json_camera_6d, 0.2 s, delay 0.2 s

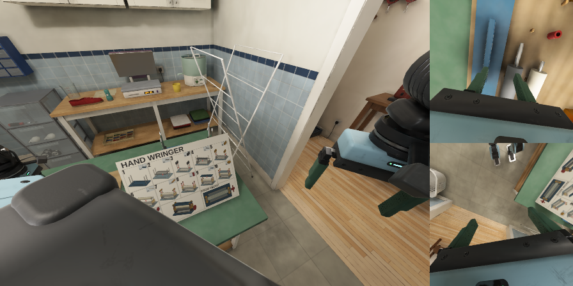R 248 97 271, 0 77 64, -89 -29 35, 110. L -696 198 594, 13 73 67, 37 59 -72, 56. Base. Head 27 40. Camera 1441, 0 -77 -64
{"right": {"position": [0.248, 0.097, 0.271], "rotation": [-0.455, 0.571, -0.683, -0.890, -0.293, 0.348], "gripper": 0.110}, "left": {"position": [-0.696, 0.198, 0.594], "rotation": [0.919, -0.341, 0.197, 0.372, 0.587, -0.719], "gripper": 0.056}, "base": [0.000, 0.000, 0.000], "head": [0.471, 0.697]}

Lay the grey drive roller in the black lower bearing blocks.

{"right": {"position": [0.248, 0.097, 0.270], "rotation": [-0.455, 0.571, -0.683, -0.890, -0.293, 0.348], "gripper": 0.110}, "left": {"position": [-0.767, 0.242, 0.547], "rotation": [0.924, -0.267, 0.272, 0.380, 0.584, -0.718], "gripper": 0.056}, "base": [0.000, 0.000, 0.000], "head": [0.471, 0.697]}
